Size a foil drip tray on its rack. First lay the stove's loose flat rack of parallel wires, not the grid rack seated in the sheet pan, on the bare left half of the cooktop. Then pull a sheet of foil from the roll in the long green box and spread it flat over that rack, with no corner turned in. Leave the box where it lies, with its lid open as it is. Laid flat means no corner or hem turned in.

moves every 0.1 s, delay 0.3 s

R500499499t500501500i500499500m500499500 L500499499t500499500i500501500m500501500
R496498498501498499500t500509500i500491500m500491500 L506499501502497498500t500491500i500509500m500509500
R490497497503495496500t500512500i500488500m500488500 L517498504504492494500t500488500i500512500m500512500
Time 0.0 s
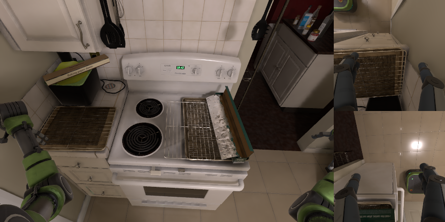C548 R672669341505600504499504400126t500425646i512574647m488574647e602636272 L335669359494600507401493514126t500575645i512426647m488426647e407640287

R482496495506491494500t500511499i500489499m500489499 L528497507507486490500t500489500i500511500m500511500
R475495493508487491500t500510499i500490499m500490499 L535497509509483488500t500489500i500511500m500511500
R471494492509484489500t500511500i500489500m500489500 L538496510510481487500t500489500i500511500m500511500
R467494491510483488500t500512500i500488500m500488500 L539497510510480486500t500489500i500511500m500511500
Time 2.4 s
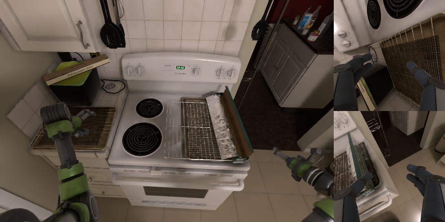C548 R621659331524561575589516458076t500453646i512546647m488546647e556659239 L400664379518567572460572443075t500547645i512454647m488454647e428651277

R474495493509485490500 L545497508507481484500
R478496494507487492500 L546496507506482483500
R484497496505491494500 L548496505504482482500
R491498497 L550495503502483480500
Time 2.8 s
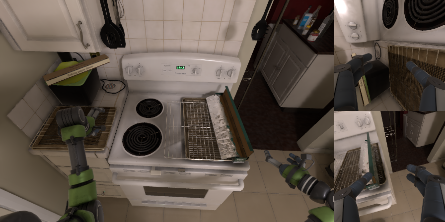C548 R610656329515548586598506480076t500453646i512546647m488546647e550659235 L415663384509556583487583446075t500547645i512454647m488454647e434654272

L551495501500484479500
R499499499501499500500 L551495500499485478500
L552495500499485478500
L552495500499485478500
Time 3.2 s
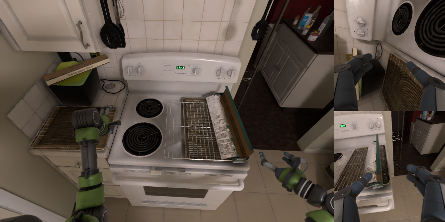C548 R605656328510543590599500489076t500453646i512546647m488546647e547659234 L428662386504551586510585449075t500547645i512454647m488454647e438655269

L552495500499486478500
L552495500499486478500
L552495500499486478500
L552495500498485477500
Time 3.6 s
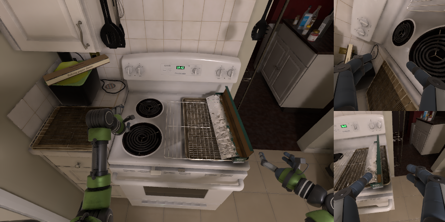C548 R605656328509542590600500490076t500453646i512546647m488546647e547659234 L446661386501551586541578453075t500547645i512454647m488454647e441655269

L552495499498485477500
L552495499498485477500
L552495500499486478500
L552495500499486478500
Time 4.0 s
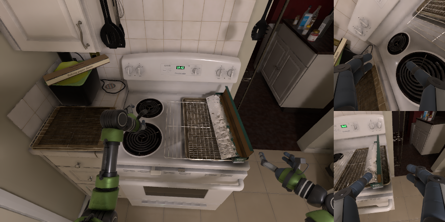C548 R605656328509542590600500490076t500453646i512546647m488546647e547659234 L460659386500552585562567459075t500547645i512454647m488454647e444655268

L552494500499486478500
L551495500499485478500
L551495500499485478500
L550495500499486478500
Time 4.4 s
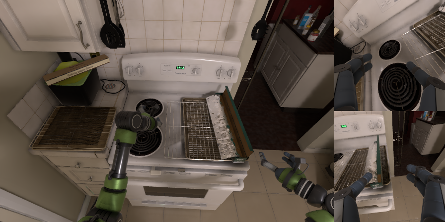C548 R605656328509542590600500490076t500453646i512546647m488546647e547659234 L479658387498554584584547471075t500547645i512454647m488454647e447655268

L547495499499487479500
L543496499499488481500
L532496499499491486500
L519497499
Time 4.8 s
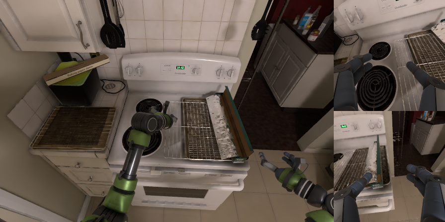C548 R605656328509542590600500490076t500453646i512546647m488546647e547659234 L494656387498556583596525485075t500547645i512454647m488454647e451655269

hold
hold
hold
hold
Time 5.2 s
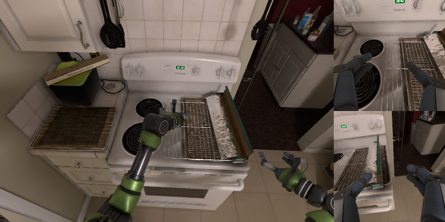C548 R605656328509542590600500490076t500453646i512546647m488546647e547659234 L504656387498558582599511495075t500547645i512454647m488454647e454654270

hold
hold
R499499498 L498499498
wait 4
R499501498 L499501499
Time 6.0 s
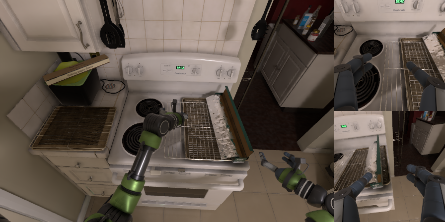C548 R605656328509542590600500490076t500453646i512546647m488546647e547659234 L504656387498557582599511495075t500547645i512454647m488454647e454654269

R499505498e500507500 L499506499e500507500
R499513499e500514500 L499513499e500514500
R499521499e500522500 L499522499e500522500
R499529499e499526500 L499529499e499527499
R499533499e499528499 L499533499e499529498
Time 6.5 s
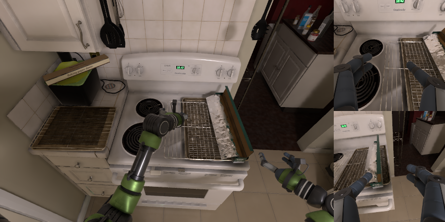C548 R607658331508542590600500491076t500453646i512546647m488546647e550660237 L506658390497557582599511496075t500547645i512454647m488454647e457656272

R499532499e499529499 L499532499e499529499
R499530499e500529500 L499529499e500529499
R499528499e500529500 L499528499e500529500
R499528499e501529500 L499528499e500529500
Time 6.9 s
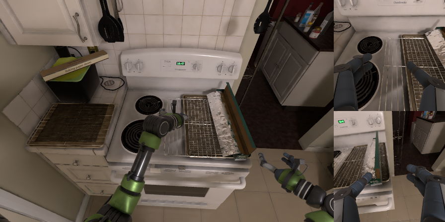C548 R610662331509542590599500490076t500453646i512546647m488546647e551663237 L510662391499557582599511494075t500547645i512454647m488454647e459658273

R499528499e501529500 L499528499e500529500
R499527499e501529500 L499528499e500529500
R499528499e501529500 L499528499e500529500
R499528499e501529500 L499528499e500529500
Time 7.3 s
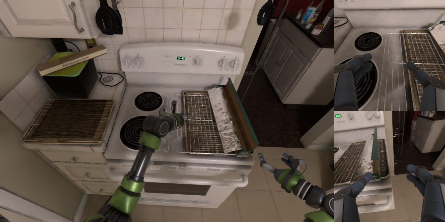C548 R609661329508542590600500491076t500453646i512546647m488546647e551661235 L508661388498557582599511495075t500547645i512454647m488454647e459657270

R499528499e501529500 L499528499e500529500
R499527499e501529500 L500527499e500529500
R500525499e501529501 L500525499e500529501
R500520499e503528501 L500520499e501527502
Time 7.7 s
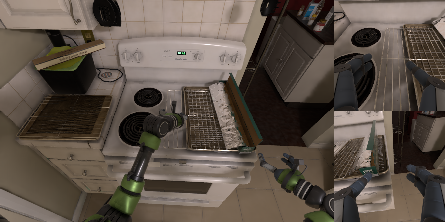C547 R610657332508542590600500491076t500453646i512546647m488546647e552659237 L509658390498557582599511495075t500547645i512454647m488454647e459655272

R500513499e502520501 L499513499e501519502
L499506499
hold
hold
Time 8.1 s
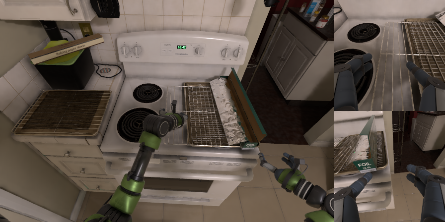C548 R604653331507542590600501492076t500453646i512546647m488546647e548654236 L503653388497557582599511496075t500547645i512454647m488454647e455650270

hold
L498504504498499499500
L498507509496499497500
L497512516493498496500
L497516519492498495500
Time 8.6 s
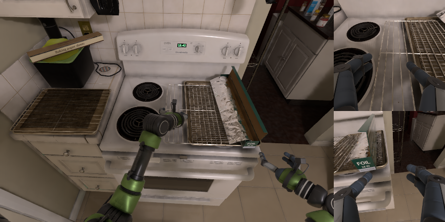C548 R611659333509542590600500490076t500453646i512546647m488546647e553662239 L510659392498557582599511495075t500547645i512454647m488454647e460657274

L496519518493499496500
L497521515
L497519509498500499500
L497515505
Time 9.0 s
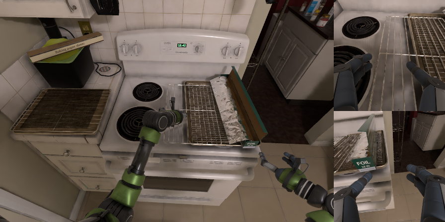C548 R611659333508542590600500490076t500453646i512546647m488546647e553662239 L509663397499563578600506496075t500547645i512454647m488454647e461656278

L497510501
hold
hold
hold
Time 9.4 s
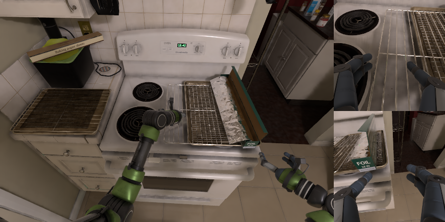C548 R611659333508542590600500490076t500453646i512546647m488546647e553662239 L509668400500565576600505496075t500547645i512454647m488454647e461655281

hold
hold
Li500504500m500504500
Li500512500m500512500
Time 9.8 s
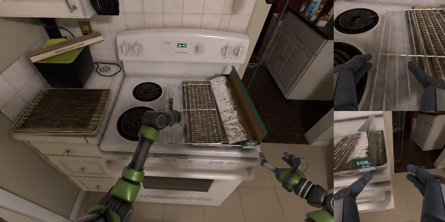C548 R611659333508542590600500490076t500453646i512546647m488546647e553662239 L509669400500565576600504496076t500548645i512454647m488454647e461655281

Li500512500m500512500
Li500512500m500512500
Lt500496500i500500499m500500499
Lt500486499i500505499m500505499
Lt500474496i500512497m500513497
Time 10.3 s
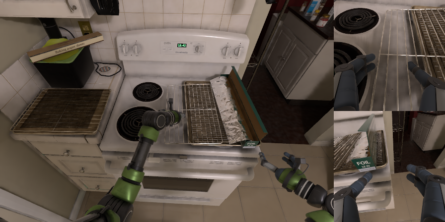C548 R611659333508542590600500490076t500453646i512546647m488546647e553662239 L509669400500565576600504496067t500548645i512463647m488463647e461655281

Lt500468493i500519495m500520495
Lt500472494i500519495
Lt500469492i500526493m500522494
hold
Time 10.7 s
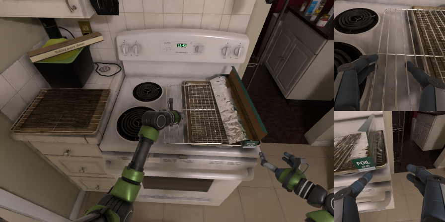C548 R611659333508542590600500490076t500453646i512546647m488546647e553662239 L509669400500565576600504496056t500542645i512468646m488469646e461655281

Li500527493m500520495
Lt500469492
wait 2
L497489499502500500500
L494479500504500500500
L485471502506501500500
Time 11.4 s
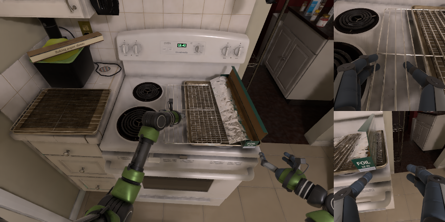C548 R611659333508542590600500490076t500453646i512546647m488546647e553662239 L508669400500565576600505496052t500539644i512467646m488472646e461655280

L475471503505501500500
L460479505504500499500i500528492m500513496
L447488508m500509497
L439496509
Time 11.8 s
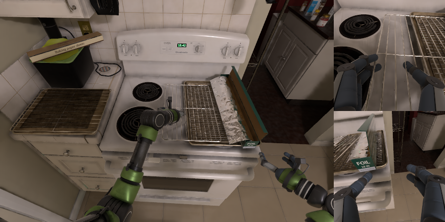C548 R611659333508542590600500490076t500453646i512546647m488546647e553662239 L506664400500562578600505496050t500539645i512467646m488477645e460655280

L435500510
L434502510i500527493
L434503510
L436505510
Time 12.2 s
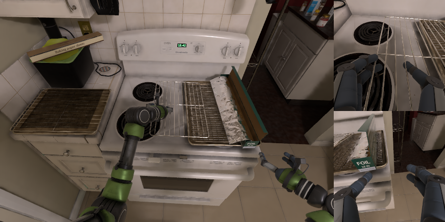C548 R611659333508542590600500490076t500453646i512546647m488546647e553662239 L491661403500560580600505496050t500539645i512467646m488478645e456656280

L439508509501501500500
L447514506
L455519504501502500500
L466519502
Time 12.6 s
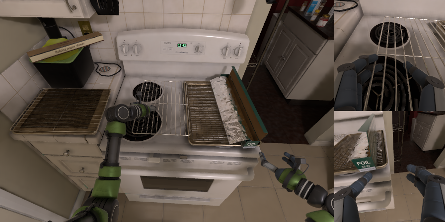C548 R611659333508542590600500490076t500453646i512546647m488546647e553662239 L473662406500560580600505496050t500539645i512467646m488478645e450656281

L475517500
L485511499501500499500
hold
L497501499
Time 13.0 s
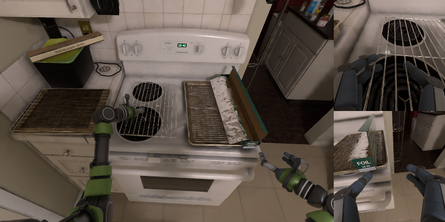C548 R611659333508542590600500490076t500453646i512546647m488546647e553662239 L457668408502559580600506494050t500539645i512467646m488478645e446656281

hold
hold
hold
hold
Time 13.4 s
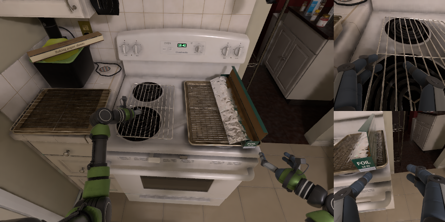C548 R611659333509542590600500490076t500453646i512546647m488546647e553662239 L454670408502559581600506494050t500539645i512467646m488478645e445656280

hold
L501498499
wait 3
L500499499
L500501498
L500504498m500508498
L500506498
L500506499
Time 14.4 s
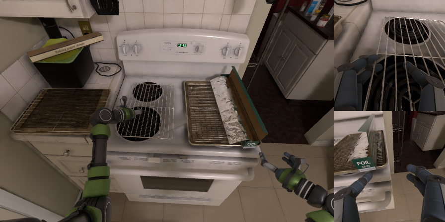C548 R611659333509542590600500490076t500453646i512546647m488546647e553662239 L455670408502559581600506494050t500539645i512467646m488478645e445656281

L500507499
L500499499
L500498499
hold
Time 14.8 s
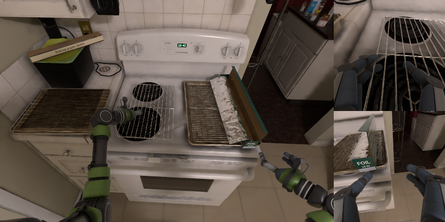C548 R611659333509542590600500490076t500453646i512546647m488546647e553662239 L455671408501559581600506494050t500539645i512467646m488478645e445656280

hold
hold
hold
L500499499t500478495i500519495m500506499
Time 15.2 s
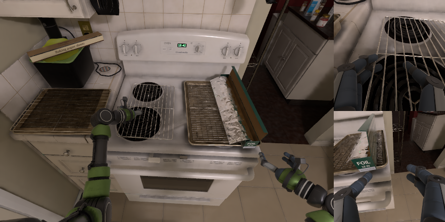C548 R611659333509542590600500490076t500453646i512546647m488546647e553662239 L455671408501559581600506494050t500539645i512467646m488478645e445656281

Lt500493499i500506499m500502499
Lt500501500i500499500m500499500
Lt500502500i500497501m500498500
L500499499500501500500t500502500i500495501m500496501
Lt500502500i500494501m500494501
Lt500504500i500493500m500483500
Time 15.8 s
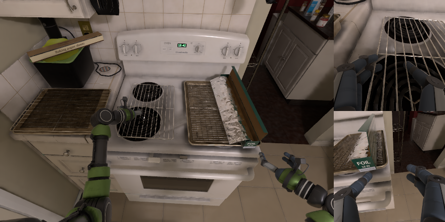C548 R611659333509542590600500490076t500453646i512546647m488546647e553662239 L455671408502559581600506494052t500541645i512468645m488477645e445656280

Lt500504500i500493500m500480500
Lt500502500i500496500m500481500
Lt500498501i500499501
Lt500496500i500501500m500501500
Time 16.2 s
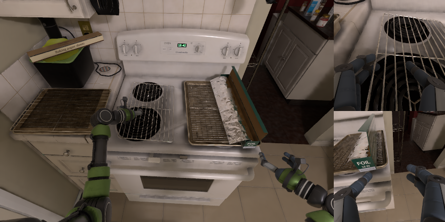C548 R611659333509542590600500490076t500453646i512546647m488546647e553662239 L455671408502559581600506493063t500545645i512461646m488469646e445656281

Li500501500m500505500
Lm500506501
Lt500499500
Lm500502500
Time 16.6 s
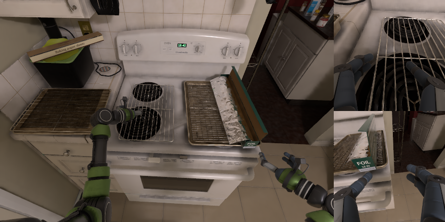C548 R611659333509542590600500490076t500453646i512546647m488546647e553662239 L455671408502559581600506493074t500545646i512457647m488452646e445656281

hold
hold
L500488496t500495500i500505500m500505500
L502477494501501501500t500488500i500512500m500512500
L509470492501504503500t500488500i500512500m500512500
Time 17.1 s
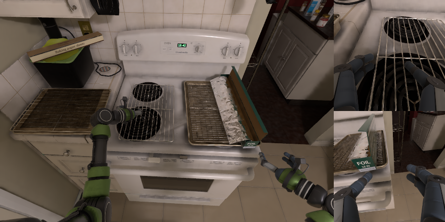C548 R611659333509542590600500490076t500453646i512546647m488546647e553662239 L455671408502559581600506493068t500543645i512458646m488458647e445656281

L519471492502508506500t500496500i500503500m500503500
L530478494503512509500t500487497i500510498m500510498
L539484495505516512500t500496500i500503500m500503500
L546489496505518514500t500488497i500510498m500510498
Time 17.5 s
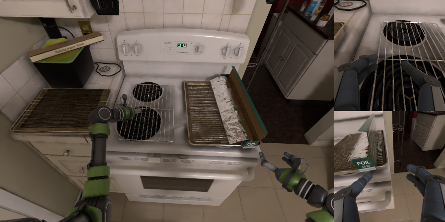C548 R611659333509542590600500490076t500453646i512546647m488546647e553662239 L456665407503559581599507491047t500533645i512468647m488469647e445656281

L548492496505519515500t500504502i500499501m500498501
L549493497505520515500t500505501
L549493497505520515500i500496501
L549493497505520515500
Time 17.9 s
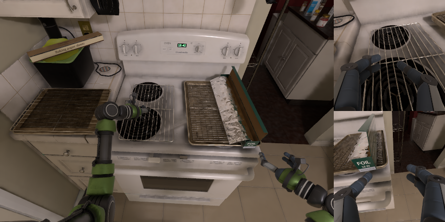C548 R611659333509542590600500490076t500453646i512546647m488546647e553662239 L468660406509556583595521476031t500523644i512475645m488475645e447655282

L549493496505520515500
L549493496505520515500
L549493496506520515500
L549492497506520515500
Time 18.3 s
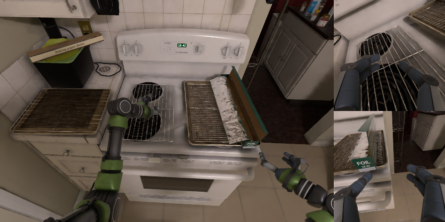C548 R611659333509542590600500490076t500453646i512546647m488546647e553662239 L484658405517553583583537459042t500530645i512471646m488471647e451654286

L549493497505521515500
L548493497505520515500
L547494496505520514500
L546495496506520514500
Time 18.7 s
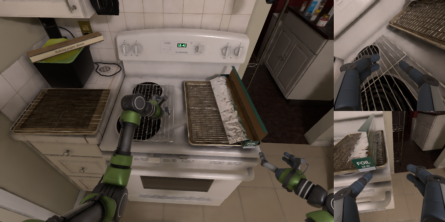C548 R611659333509542590600500490076t500453646i512546647m488546647e553662239 L497656404525552582568551447042t500530645i512471646m488471647e456652290

L544496496507520513500
L542498496509521513500
L539499496509521512500
L538500496510521512500
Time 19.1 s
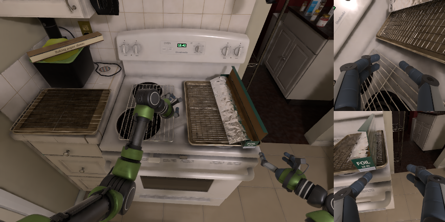C548 R611659333509542590600500490076t500453646i512546647m488546647e553662239 L514655403536552578543564437042t500530645i512471646m488471647e462648295

L538500496510520512500
L538501496510520512500
L538501496510520512500
L538500496510521512500
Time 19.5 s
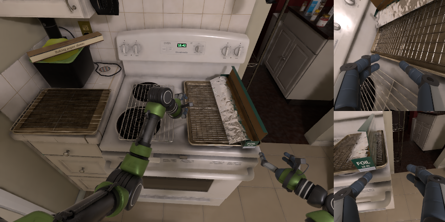C548 R611659333509542590600500490076t500453646i512546647m488546647e553662239 L525654403544550574522574436042t500530645i512471646m488471647e468645298

L538500496509521512500
L538500497509521512500
L538500496509520511500
L538500496510520511500
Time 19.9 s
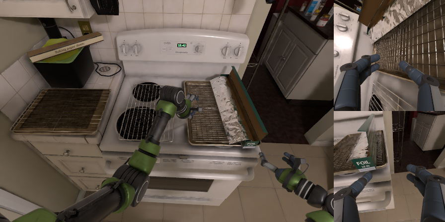C548 R611659333509542590600500490076t500453646i512546647m488546647e553662239 L539655401555549568496583444042t500530645i512471646m488471647e473642300

L537500496510520511500
L535500497510519511500
L532499497509518510500
L527500497507515509500
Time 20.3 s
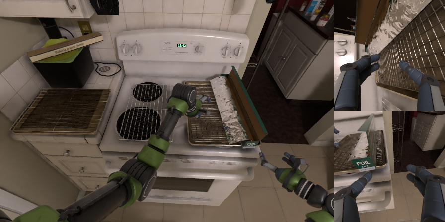C548 R611659333509542590600500490076t500453646i512546647m488546647e553662239 L552655400563550560474586455042t500530645i512471646m488471647e479638303

L522499497506512507500
hold
L507499498502504502500
hold
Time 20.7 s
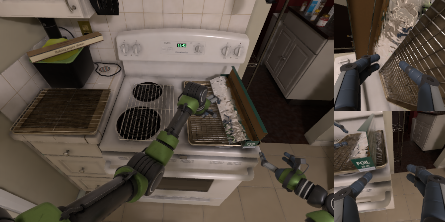C548 R610659333509542590600500490076t500453646i512546647m488546647e553662239 L561656400567552553459586468042t500530645i512471646m488471647e485633305

hold
hold
hold
hold
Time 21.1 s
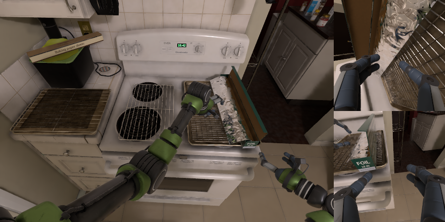C548 R610659333508542590600500490076t500453646i512546647m488546647e552662239 L565656399569553550454585474042t500530645i512471646m488471647e487631306

L498498499
hold
hold
L498499500
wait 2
L499499499
hold
L501501500500501501500
L504505502501501503500
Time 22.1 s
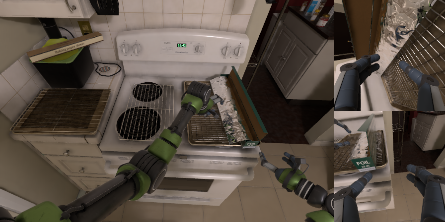C548 R610659333508542590600500490076t500453646i512546647m488546647e553662239 L564656400569553550454585474042t500530645i512471646m488471647e487630306

L508509505501502505500
L512513507502503506500
L516512509502503506500
L518509510502503505500
L518505510
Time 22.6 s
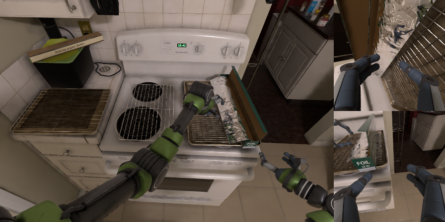C548 R611659333509542590600500490076t500453646i512546647m488546647e553662239 L566658401568555549451583475042t500530645i512471646m488471647e489629307

L516502509
L512500506
L507499503
hold
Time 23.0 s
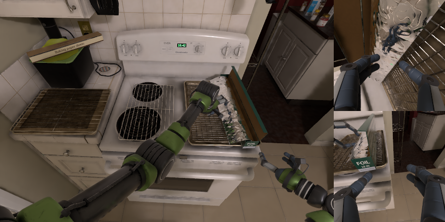C548 R610659333509542590600500490076t500453646i512546647m488546647e553662238 L572661404566557548446581478042t500530645i512471646m488471647e493622310

hold
hold
hold
hold
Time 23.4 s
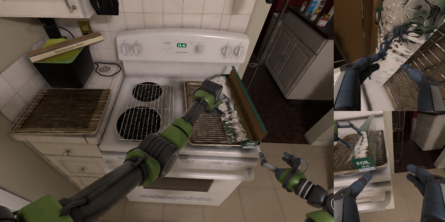C548 R610659333508542590600500490076t500453646i512546647m488546647e552662238 L574661405566557548446581478042t500530645i512471646m488471647e496617312

hold
Lt500496500i500505500m500505500
hold
Lt500496500i500505500m500505500
Lt500496500i500505500m500505500
Lt500496500i500505500m500505500
Lt500496500i500505500m500505500
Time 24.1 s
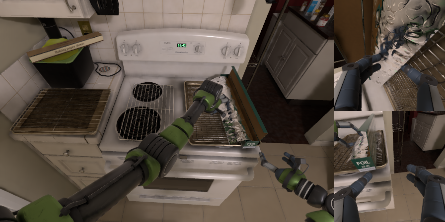C548 R610659333508542590600500490076t500453646i512546647m488546647e552662238 L575661405566557548446581478035t500527645i512475646m488475647e496617312

Lt500496500i500505500m500505500
Lt500496500i500505500m500505500
Lt500496500i500505500m500505500
Lt500496500i500505500m500505500
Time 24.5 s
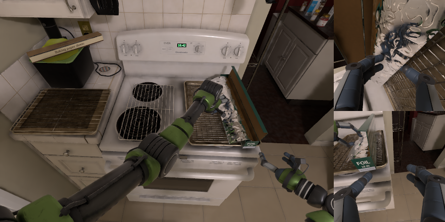C548 R610659333508542590600500490076t500453646i512546647m488546647e552662238 L575661405566557548446581478025t500522645i512481646m488481647e496617312

Lt500496500i500505500m500505500
Lt500496500i500505500m500505500
Lt500496500i500505500m500505500
Lt500496500i500505500m500505500
